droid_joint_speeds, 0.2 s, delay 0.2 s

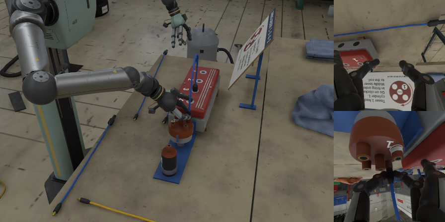R joints 61 53 -80 107 -32 -33 10, 644 -162 950, 66 30 -69, -34 94 8, 8, tips 0 -12 144, 23 77 145, 0 14 146, -23 78 145. L joints 85 91 -92 122 -56 -12 14, 490 420 1004, 47 -10 -88, 22 98 0, 45, tips 0 32 145, 23 -103 129, 0 -31 146, -23 -102 129. Torso joints 798. Base. Camera 865 -1123 1682, -25 77 -59, 95 30 -1

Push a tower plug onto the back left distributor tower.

[0.15, 0.30, -0.04, 0.49, -0.20, -0.10, 0.36, 0.91, 0.000, -0.006, -0.002, 0.000, 0.000, 0.000, 0.000, 0.000, 0.000, 0.000, 0.000, 0.000, 0.00, 0.02, 0.00, 0.02, 0.00, 0.00, 0.00, 0.64, 0.000, 0.000, 0.000, 0.000, 0.000, 0.000, 0.000, 0.000, 0.000, 0.000, 0.000, 0.000, -0.001, 0.000, 0.000, 0.00]
